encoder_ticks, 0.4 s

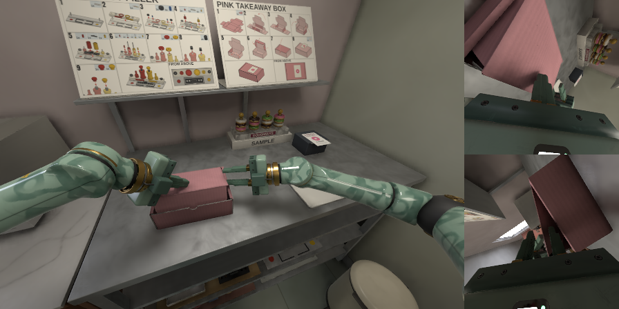R joints 57 60 -57 114 -63 24 -134, 538 -125 111, 42 89 -19, -37 -2 -93, 29. L joints 90 36 -74 116 87 -71 134, 530 6 132, 39 -60 -70, 39 -58 71, 0. Torso joints 233. Base. Head -18 35. Camera 196 -28 443, 78 -25 -57, -31 -95 0
2699,2736,1401,3345,1326,2326,524,29,3071,2455,1212,3371,3034,1246,3576,0,233,0,0,2048,1842,2447

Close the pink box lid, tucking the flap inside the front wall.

2607,2830,1526,3332,1479,2437,345,29,3031,2456,1195,3395,2969,1259,3598,0,232,0,0,2048,1843,2447
